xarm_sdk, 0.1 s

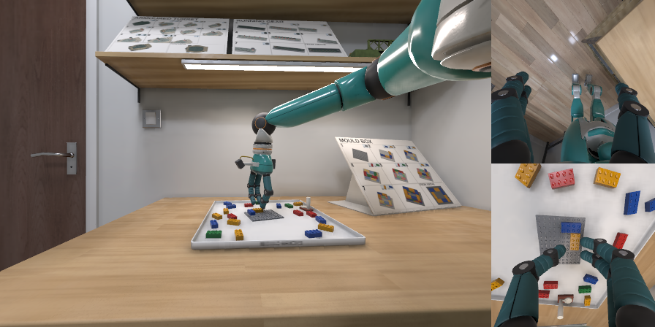R 481 -460 43, 9 -3 -100, 92 -37 9, 22, tips 0 -20 146, 12 19 147, -12 19 147. L 470 156 219, 0 0 -100, 0 -100 0, 126, tips 0 75 145, 12 -74 147, -12 -74 147. Base. Head -46 0. Camera 158 -65 160, 70 -72 0, -72 -70 0
right.set_servo_cartesian([481.3, -460.2, 43.2, 174.7, -0.6, 68.3])
right.set_gripper_position(145)
right.move_thumb(0.0, -19.9, 146.0)
right.move_index(11.5, 18.9, 146.6)
right.move_middle(-11.5, 18.6, 146.7)
left.set_servo_cartesian([470.1, 155.7, 219.0, 180.0, 0.0, 0.0])
left.set_gripper_position(850)
left.move_thumb(0.0, 75.1, 145.4)
left.move_index(11.5, -74.1, 146.5)
left.move_middle(-11.5, -74.1, 146.5)
base.move(0.0, 0.0, 0.0)
head.move(-45.8, -0.1)

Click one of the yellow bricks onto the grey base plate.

right.set_servo_cartesian([477.7, -458.9, 41.3, 171.3, -0.5, 73.9])
right.set_gripper_position(113)
right.move_thumb(0.0, -15.9, 145.1)
right.move_index(11.5, 14.9, 146.6)
right.move_middle(-11.5, 14.6, 146.8)
left.set_servo_cartesian([470.0, 155.7, 219.1, 180.0, 0.0, 0.1])
head.move(-45.7, -0.1)
